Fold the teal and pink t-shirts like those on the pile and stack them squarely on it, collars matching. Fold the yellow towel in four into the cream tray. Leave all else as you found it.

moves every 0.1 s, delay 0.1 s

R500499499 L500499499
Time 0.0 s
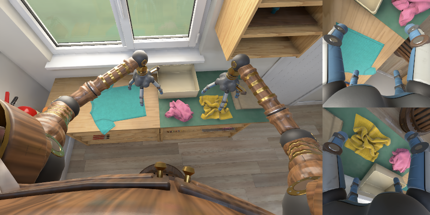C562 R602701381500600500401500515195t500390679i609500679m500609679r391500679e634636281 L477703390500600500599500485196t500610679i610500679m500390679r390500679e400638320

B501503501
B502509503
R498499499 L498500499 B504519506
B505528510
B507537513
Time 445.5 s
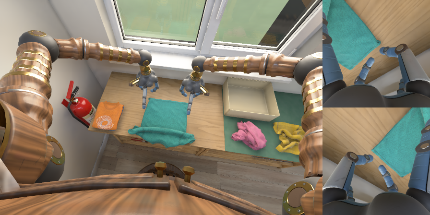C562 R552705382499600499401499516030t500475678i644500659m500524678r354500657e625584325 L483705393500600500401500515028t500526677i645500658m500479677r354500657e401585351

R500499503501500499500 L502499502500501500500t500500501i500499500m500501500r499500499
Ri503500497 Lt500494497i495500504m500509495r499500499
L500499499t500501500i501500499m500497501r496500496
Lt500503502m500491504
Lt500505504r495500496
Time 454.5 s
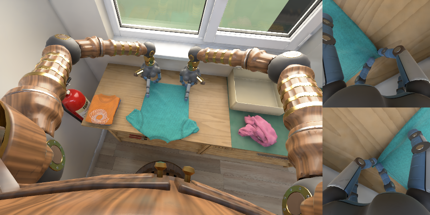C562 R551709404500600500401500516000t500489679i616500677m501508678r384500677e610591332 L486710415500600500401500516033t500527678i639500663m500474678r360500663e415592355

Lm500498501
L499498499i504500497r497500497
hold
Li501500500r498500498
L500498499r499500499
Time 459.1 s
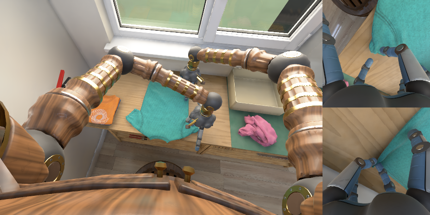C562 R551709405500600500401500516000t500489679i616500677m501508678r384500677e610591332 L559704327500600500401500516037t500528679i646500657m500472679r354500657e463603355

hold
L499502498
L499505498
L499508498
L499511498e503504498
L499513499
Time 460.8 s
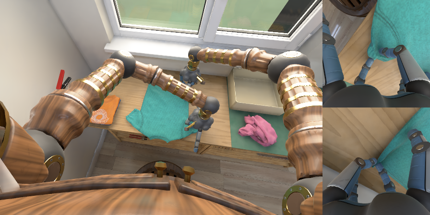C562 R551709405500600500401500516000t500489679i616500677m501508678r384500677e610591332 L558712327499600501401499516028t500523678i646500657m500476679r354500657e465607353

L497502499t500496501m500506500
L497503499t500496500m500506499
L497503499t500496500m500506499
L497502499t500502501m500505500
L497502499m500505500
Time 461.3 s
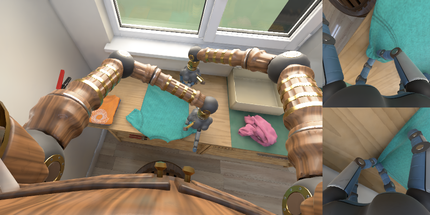C562 R551709405500600500401500516000t500489679i616500677m501508678r384500677e610591332 L557712327500600501401499516011t500514678i646500657m500484679r354500657e463607353

L497502499m500505500
L496502500m500505500
L496502500m500505500
Lm500505501
Lm500506502
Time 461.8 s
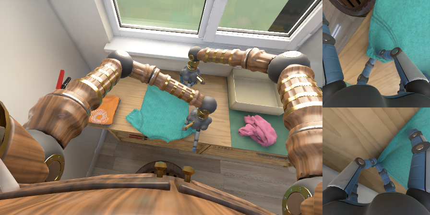C562 R551709405500600500401500516000t500489679i616500677m501508678r384500677e610591332 L556712327500600500401500516004t500515678i646500657m500492679r354500657e462607353

Lm500506501
Lt500491496i498500502m500514490r502500503
Lt500480489i495500505m500527479r505500504
Lt500473483i491500508m500537468r508500506
Li491500507m500538469r508500506
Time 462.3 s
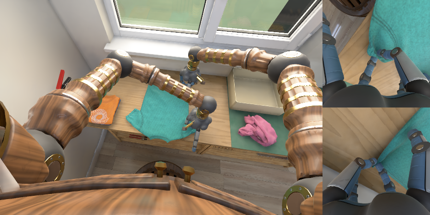C562 R551709405500600500401500516000t500489679i616500677m501508678r384500677e610591332 L556712327501600500401501516001t500515678i644500659m500495680r356500659e461607354

L497503499i492500506r508500506
Li492500506r508500505
R499498499 Li492500505r508500505
R498497499500500499500 L495498500500500499500i493500505r508500505
R497495500499500497500 L493492500500500498500r506500504
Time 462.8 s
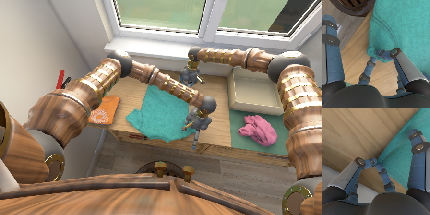C562 R551709405500600500401500516000t500489679i616500677m501508678r384500677e610590332 L556712327501600500401501516000t500514678i631500670m500495680r369500668e461607353

R495493499499499495500 L491483501499500496500i496500502r507500504e481491506
R494491499499499494500 L487476501499500495500i501500499r507500504e474488507
R494491499499500493500 L485475501499500494500i501500499r506500504e468490506
R493491500499500493500 L484476501499500494500i498500501r506500503e466492504
R492493500499500493500 L482478502499500494500i496500502r505500503e464492503
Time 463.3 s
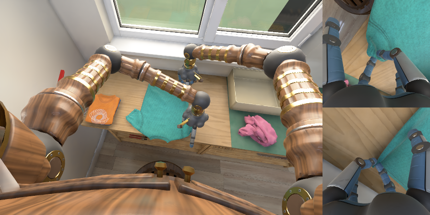C562 R549706405509600498402509516000t500489679i616500677m501508678r384500677e604587335 L551703328509600499402509516000t500514678i627500672m500494680r379500674e449603356

R491493499499500493500 L481480503499500494500i496500502r504500502e462492501
R491494499499500493500 L479482503498500494500i496500502e461493499
R491494500499500493500 L478484503498500494500i496500502e460493497
R491495499499500493500 L477487502499500494500e459495495
R490495500499500493500 L476488503499500494500i497500501e459495493
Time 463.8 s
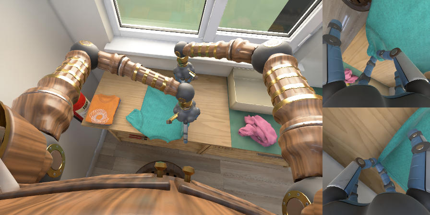C562 R545702405523597496404523515000t500489679i616500677m501508678r384500677e591584340 L540692330522598497404522516000t500514678i621500675m500494680r384500677e424598355

R490497499499500494500 L475491503499500494500e458496490
R490498499499500494500 L475494503499500494500i498500501e458498487
R490499499499500493500 L476497503499500494500i497500501e460498486
R490500499499500493500 L476500503498500494500
R491501500500500493500 L476502503498500494500
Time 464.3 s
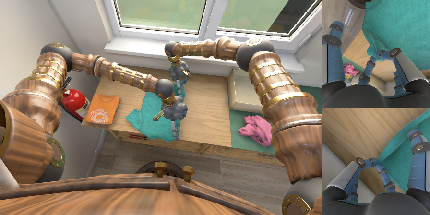C562 R540701405534594494408535515000t500489679i616500677m501508678r384500677e578586342 L527688332533594495407534515000t500514678i616500677m500494680r384500677e401597348

R491502500500500493500 L477505503499500494500
R492503499499500493500 L478508503499500494500
R492504499499500494500 L478511502499500494500
R492504499499499494500 L480513503499500494500
R493504499499499493500 L482515503499500494500e477499483
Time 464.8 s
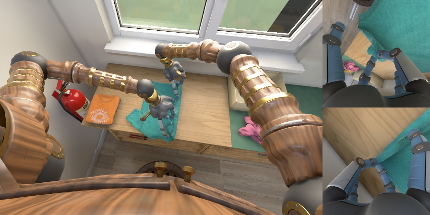C562 R536703406546589492413546514000t500489680i616500677m501508678r384500677e562590342 L514692334544589493412545514000t500514677i615500677m500494681r384500677e383598336

R494506499500500493500 L483517502499500494500
R495507499500500493500 L484519501499500494500
R495507499499500493500 L487520501499499494500
R496507498499500494500 L489520501499499495500
R497505498500499495500 L492517500499500496500
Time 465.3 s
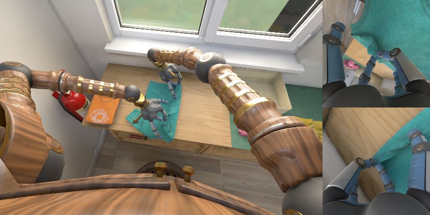C562 R532707406557582489419558513000t500489680i616500677m501508678r384500677e542600336 L506702336555583491418555513000t500513677i615500677m500494681r384500677e374600327

R499503498501499496500 L495512500500500497500
L498506500
hold
L501499498500500500500
hold
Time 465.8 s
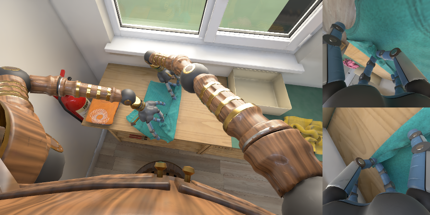C562 R532708406560579490422561512000t500489680i616500677m501508678r384500677e536604333 L504707336558581491420559513000t500513677i615500677m500494681r384500677e373601326

L501499499
hold
L502499498
L503500498
L503500498
hold
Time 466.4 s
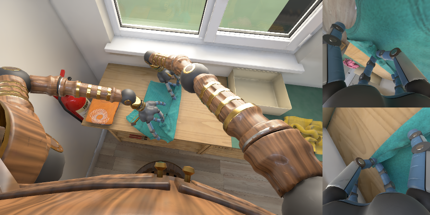C562 R532709406560579490422561512000t500489680i616500677m501508678r384500677e536604333 L505707336558581491420559513000t500513677i615500677m500494681r384500677e373602326

hold
hold
R502497496t500524483i502500499m499469476r497500498 L501499498t500480487i503500499m500535473r497500499
R503497496t500509491i514500493m499487488r485500492 Lt500492494i515500492m500514487r486500492
R504497497t500492498i526500484m499508499r478500487 L502498499t500506500i522500487m500488499r483500490
R504497497t500487500i521500487m499517502r475500483 Lt500512502i524500484m500482499r479500487
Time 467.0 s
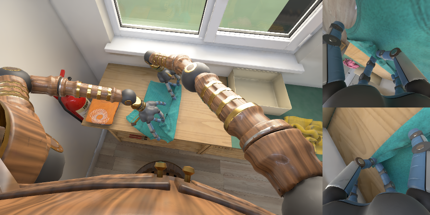C562 R532708406560579490422561512000t500488678i625500673m501508676r375500673e538603334 L505707336558581491420559513001t500513676i624500673m500492680r376500673e373602326

Rt500485502i515500488m499519504r484500488 L502499498t500514504i518500487m500481500r481500486
R502497496t500492502i508500493m500512503r491500493 L502499498t500507502m500488500
R502497496m500504501 Lt500501500m500496500
R503496497t500501500r499500499 Lr497500497
R504497497m500499500 L502499498r497500497
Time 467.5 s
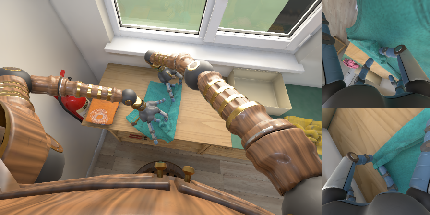C562 R533708406560579491422561512032t500474679i645500658m500525679r354500658e540602335 L505707336558581491420559513031t500526679i646500657m500475678r359500662e374602326

Lr497500497
R502498497r497500497 Lr497500497
L501499499r497500497
R501498497500500503500 L499498499500500503500r497500497
R500499497501500507500 L497499499501500507500r496500496
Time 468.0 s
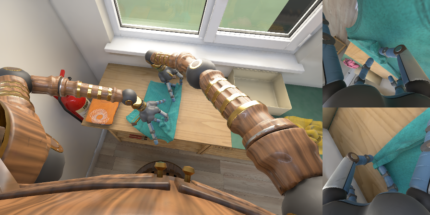C562 R533707406560579490422561512030t500475679i646500657m500525679r357500660e543600336 L506706336558581491420558513031t500525679i646500657m500475678r362500665e374602327

R500500498502500511500e531486511 L497499500502500510500
R499500499502501514500 L496499500502500512500r494500495
R498500499502501517500r496500496 L495499499502501514500
R498501499503500519500 L494500500503500516500
R499502499503500519500 L495501500503500517500r495500496
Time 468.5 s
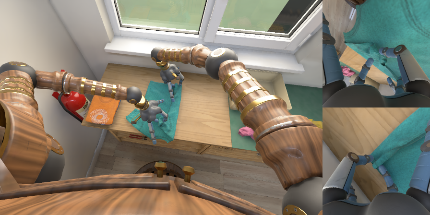C562 R531708406542590493411543514030t500475679i646500657m500525679r357500660e561593341 L502707336542591493411542514031t500525679i646500657m500475678r362500664e379600332

R499502499503500519500e542498499 L496503499503500517500r495500496
R498503499503500519500 L497504499503500518500r495500496
R499503499502500519500 L497504500503500518500r496500496
R498502499502500516500 L496503500503500516500
R497500500502501513500 L495502500502500513500e531494518
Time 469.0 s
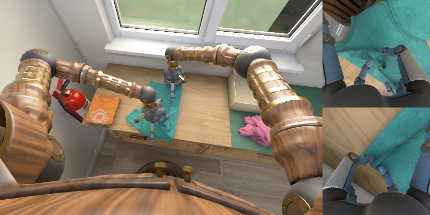C562 R529711406507600498401507516030t500475679i646500657m500525679r357500660e589593338 L498709337508600499402508516031t500525679i646500657m500475678r356500659e399597347

R496500499502500510500 L494502500502500511500
R498500499501500508500 L494502499501500508500
R499500499 L497501499500500504500
L499500499
L500499499
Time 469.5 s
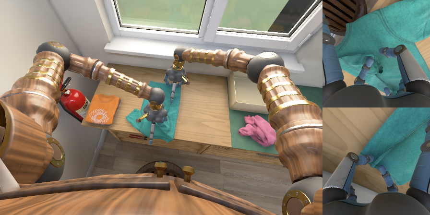C562 R526711407493600500402493516030t500475679i646500657m500525679r357500660e595595336 L494710338494600501401494515031t500525679i646500657m500475678r354500658e406595351

R500499499
hold
hold
R500492499500500499500e495494503 L500492499500500499500t500503500m500497500
R499485499500500497500 L499485499500500497500
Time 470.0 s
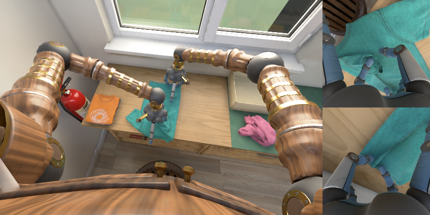C562 R526711406493600500402493516030t500475679i646500657m500525679r357500660e595595336 L494709337494600501401494516031t500525679i646500657m500475678r354500658e406595351

R497482499500500495500 L497482499500500496500
R494484498499500495500 L494482499499500495500
R489487500 L487485501
R484493501 L480490503
R478496502 L473494504
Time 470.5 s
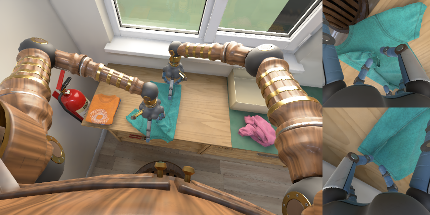C562 R523703407499600500401499516030t500475679i646500657m500525679r357500660e591589339 L490701338500600500401500516036t500528679i646500657m500472678r354500658e397590348

R473496502e470501505 L467495506e473483489
R471497502e467501505 L464496506e472480488
R470497503e466504504 L464497505
R470499503e467506501 L467498505
R472500504e465507501 L470500504
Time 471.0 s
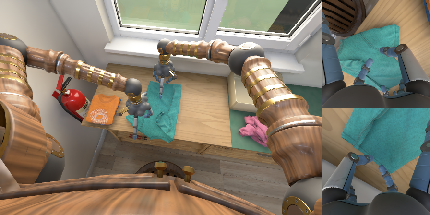C562 R507702409500600499401500516030t500475679i646500657m500525679r357500660e578589341 L472699342500600500401500516036t500528679i646500657m500472678r354500658e381581341

R473501505e463508499 L473503505
R472502505e460509497 L474506505
R474504505e459509496 L475508504
R476504505 L478508503
R481503504 L483507502
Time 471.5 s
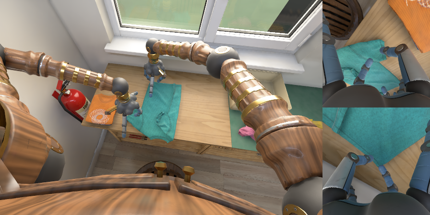C562 R491704413499600499401500516030t500475679i646500657m500525679r357500660e555593340 L456702345500600500401500516036t500528679i646500657m500472678r354500658e370575331

R486502502 L488505501
R493501500 L495502501
L500500500
hold
hold
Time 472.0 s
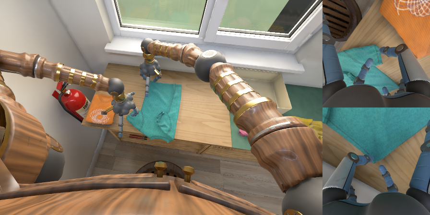C562 R487705414499600499401500516030t500475679i646500657m500525679r357500660e549595339 L452704346500600500401500516036t500528679i646500657m500472678r354500658e368575330

hold
hold
R501498498 L500499499
R501497498 L500499499
hold
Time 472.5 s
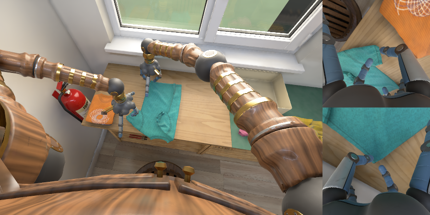C562 R487705414499600500401499516030t500475679i646500657m500525679r357500660e549595339 L452704346500600500401500516036t500528679i646500657m500472678r354500658e368575330

hold
hold
R501501498 L501502498
R501503498 L501505497
R500506498 L501509496
R500509499 L501511495
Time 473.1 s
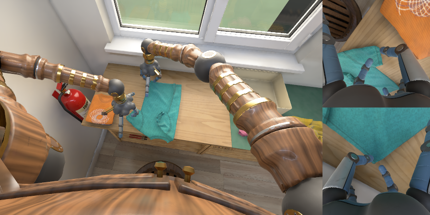C562 R486706414499600499401499516030t500475679i646500657m500525679r357500660e548595339 L452706345500600500401500516036t500528679i646500657m500472678r354500658e368576330

R500511498 L501512496
R500510498 L501512498
R501508498 L501509499
R501506497 L501506499
R502502498
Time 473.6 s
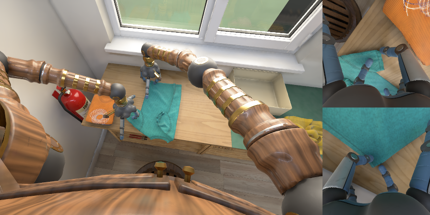C562 R486712414499600499401500516029t500476679i646500657m500525679r357500660e543600336 L452712345500600500401500516036t500528679i646500657m500472678r354500658e369581329

Lt500499500
Lt500496498i498500502m500504498r502500502
Rt500498501 Lt500492496i494500505m500509496r507500506
Lt500492496i490500508m500511495r508500506
Rt500503501m500495500r497500497 L501500499t500489494m500516491r508500506
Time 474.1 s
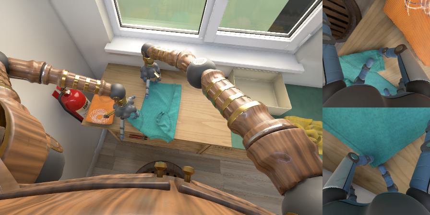C562 R486712415500600499401500516028t500477678i646500657m500525679r357500660e541600336 L452713345500600500401500516024t500522676i642500661m500479675r358500661e369582329

R502501497 L502500498t500484490i492500506m500524485r508500506
R503501497t500504501m500494500 L503499498t500485491i492500506m500520487r508500505
R503501497t500504501m500494500 L503499499t500491495i492500505m500513492r508500505
R503501497t500504501m500494500 L503499499t500491495i492500505r508500505
Rt500504500m500494499 L503499499t500489494i493500504m500515491r508500505
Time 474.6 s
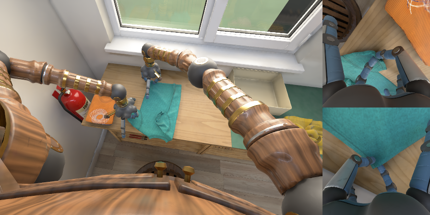C562 R487712415500600499401500516012t500485678i646500657m500517680r358500661e543600336 L453713345500600500401500516000t500512672i628500671m500493667r372500670e369583330

R502501497t500504500m500494499 L503499499t500485493i492500504m500517491r508500505
R503501497t500504501m500494500 L503499498t500484493m500518491r509500504
R503501497t500503501m500495500 L503499498t500481491i494500503m500520489r507500503
R503501497t500498501m500494500 L503499499t500480488i494500502m500522486
R503502497m500491501 L503500499t500478487m500524484r502500501
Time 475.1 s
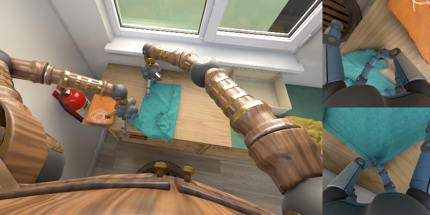C562 R488712415500600500401500516002t500490679i646500657m500511680r358500661e545600337 L454713344500600500401500516000t500512676i619500676m500493672r383500676e370583330

R504502497m500491500 L503500499t500478486i498500501m500525482
R506503496t500507497i499500501m500489494r497500497
Rt500518490i495500504m500477482r500500499 L503500499m500527480
R505503497t500526483i492500506m500465469r503500503 Lt500479485
Rt500527482i492500506m500460466r506500504
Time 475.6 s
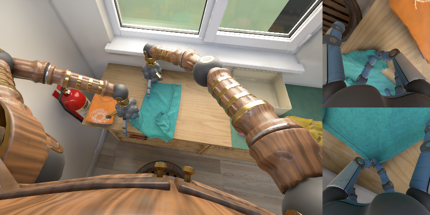C562 R488712415499600500401499516000t500490678i643500660m500509681r361500663e547600337 L456713344500600500401500516000t500510677i616500677m500492674r385500677e371584331

Rt500525483i492500506r506500504
Ri492500505r507500505
Ri492500505r508500505
Ri492500505r508500505
Ri494500504r507500504
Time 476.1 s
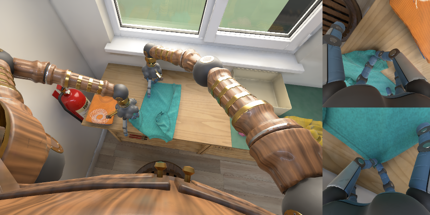C562 R489712415499600500401499516000t500491678i629500669m500510681r373500672e548600337 L456713344500600500401500516000t500510677i616500677m500492674r385500677e371584331

Ri494500504r507500504
Ri494500504
Ri493500504r504500502
R503502497i493500504r503500501 L502498499
R504499497500500501500i494500503 L504493498501500502500
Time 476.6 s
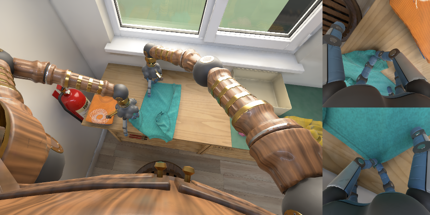C562 R489712414499600500401499516000t500491678i619500675m500510681r381500676e548600337 L456712344500600500401500516000t500510677i616500677m500492674r385500677e371584331

R505496497501500503500r503500501 L507486498501500503500
R506492497501500506500r503500501e522495505 L511478498501500505500
R506488497501500507500 L514475497501500506500
R507488497501500507500 L517475496501500506500
R507488497501500508500 L518476495501500506500e525491521
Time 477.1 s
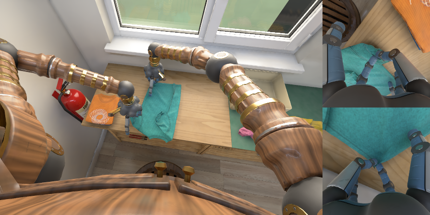C562 R490709413490600501402490516000t500491678i616500677m500510681r384500677e559597339 L460703343492600502402492515000t500510677i616500677m500492674r385500677e375580336

R507489497501500508500 L519478496501500506500e528491522
R506491498501500506500 L517484496500500505500
L509492498
R501498498
hold
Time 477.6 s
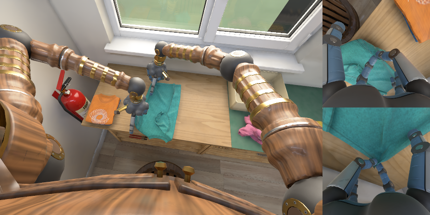C562 R492705413481598503403480516000t500491678i616500677m500510681r384500677e571596340 L467695342485599503402484515000t500510677i616500677m500492674r385500677e386577345

hold
R502499498500500501500
hold
R503498499500500502500 L507496498500500502500
R505495498501500504500 L515489496501500504500
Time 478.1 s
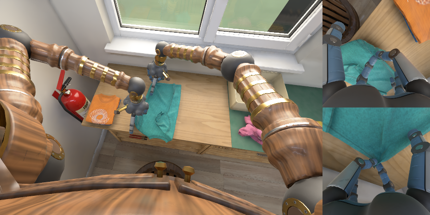C562 R492705413480598503403480516000t500491678i616500677m500510681r384500677e573597340 L467695342484599502402484515000t500510677i616500677m500492674r385500677e386577345

R508493497501500506500 L523485495501500506500
R510492497501500508500 L527486495501500506500
R510493497501500508500 L527488495501500506500
R509495497501500508500 L526491494501500506500
R508497496501500507500 L527495494501500506500e543504516
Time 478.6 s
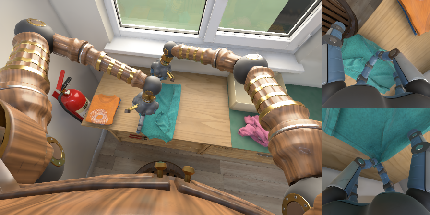C562 R496702412468595505407468515000t500491678i616500677m500510681r384500677e584598338 L479688340474597504405474515000t500510677i616500677m500492674r385500677e402577353

R509498496501500507500 L527498495501500506500
R509498497501500508500 L527500495501501506500
R509499497501500508500e516510491 L527503495501501506500
R508501496502500508500 L526506495501500506500
R509502497502500507500 L525508495501500506500
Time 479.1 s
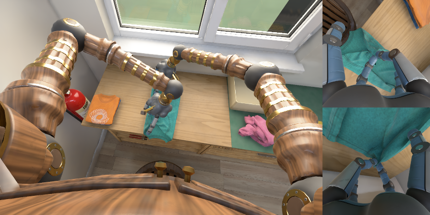C562 R500701411455589507412455514000t500491678i616500677m500510681r384500677e596603333 L493688338463593506408463515000t500510677i616500677m500492674r385500677e425581360

R508504497501500507500 L523511495501500506500
R507505498501500508500 L522514495502500505500e539512500
R506505498501500508500 L520516496502500505500
R506506497501500507500 L518517497501500505500
R505507497501500507500 L516519497501500505500
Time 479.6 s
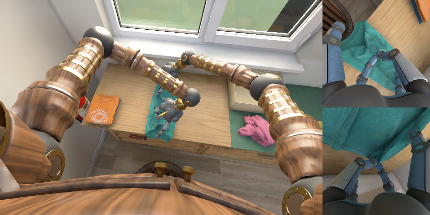C562 R503704411442581509420441513000t500492678i616500677m500510681r384500677e604613325 L506697336452588507413452514000t500510677i616500677m500492674r385500677e450590360

R505508498502500507500 L514521497501501506500
R503507498502500507500 L511520497501501505500
R503505499501501505500 L507515498501500503500
R501503498500501503500 L503510498501500502500
R499501498
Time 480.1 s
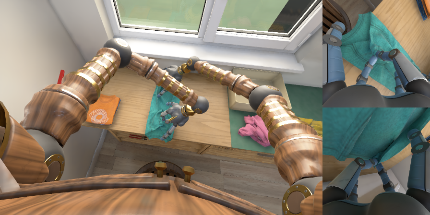C562 R505708410434575511427433512000t500492678i616500677m500510681r384500677e605620320 L511705335445583509418444513000t500510677i616500677m500492674r385500677e461597357

hold
hold
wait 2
R499499499
R498499500 L499500500
hold
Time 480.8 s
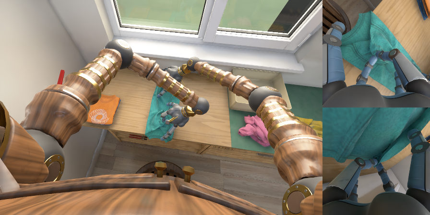C562 R505708410434574511427433513000t500492678i616500677m500510681r384500677e605621320 L511706335445583509418444513000t500510677i616500677m500492674r385500677e463598357

R499500499
hold
hold
hold
R499498499t500523483m500459467 L499499499m500527480
R498498499t500515489i507500496m500471477r492500496 L498498499t500487490i508500496m500518487r492500496
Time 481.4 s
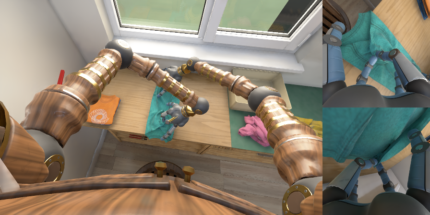C562 R505708411434574511427433513000t500492678i616500677m500510681r384500677e605621320 L511706335445583509418444513000t500510677i616500677m500491674r385500677e463598357

R498498499t500497497i517500491m500495492r480500489 L497498500t500502498i519500489m500499498r483500491
R498497499t500485501i523500487m500513498r478500487 Lt500513502i522500486m500485504r477500486e501496501
R498497499t500483503i519500487m500515499r484500489 L498498499t500514503i516500489m500482506r483500489
R498498499t500486503i514500489m500516502r487500490 L498498499i512500491r487500490
R498498499t500496501m500507501 L498498500t500504501i508500494m500494502r491500493
